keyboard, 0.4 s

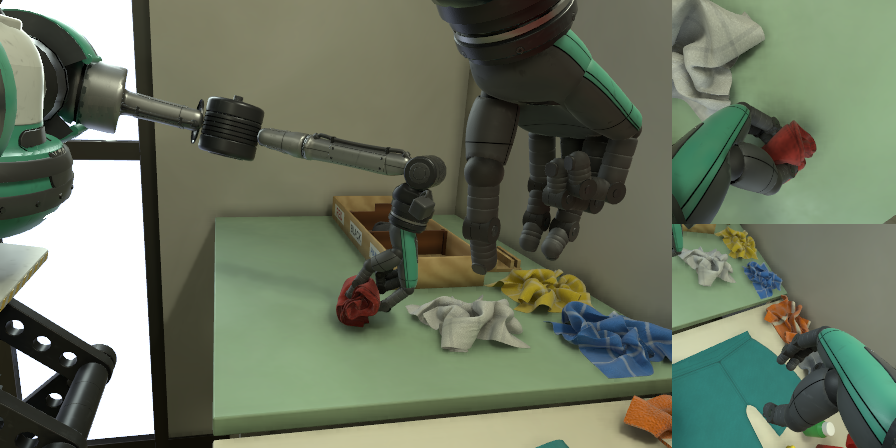R 122 99 338, -1 100 0, 78 0 63, 49, tips 15 15 125, 23 79 126, 6 79 126, -10 40 66, -22 39 59. L 47 330 786, -79 61 7, -61 -79 5, 6, tips 16 -37 124, 23 -59 124, 6 -57 124, -10 -43 56, -22 -42 51. Base. Camera 377, 1 26 97, 100 -4 0

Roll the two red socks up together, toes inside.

L> d3 f3 s1 x6 thumb 0 -1 0 index 0 1 0
